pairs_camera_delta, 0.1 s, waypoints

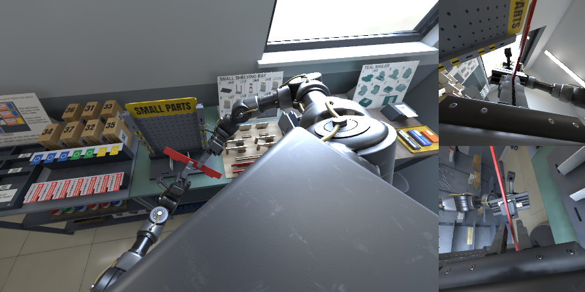R -85 78 663, -60 80 5, -15 -18 97, 19. L -125 76 657, 48 -87 -8, 15 18 -97, 3. Base. Head -41 56. Camera 795, 0 -56 -83

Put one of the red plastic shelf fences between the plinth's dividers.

R: position x=+0 y=-1 z=+0 rotation rx=+0.2 ry=+0.1 rz=+0.1 grip=-19 | L: position x=+0 y=-1 z=+0 rotation rx=-0.2 ry=-0.2 rz=-0.2 grip=-3 | base forward=-1 left=+0 turn_left=+0.0 | head pan=+0.2 tilt=+0.0
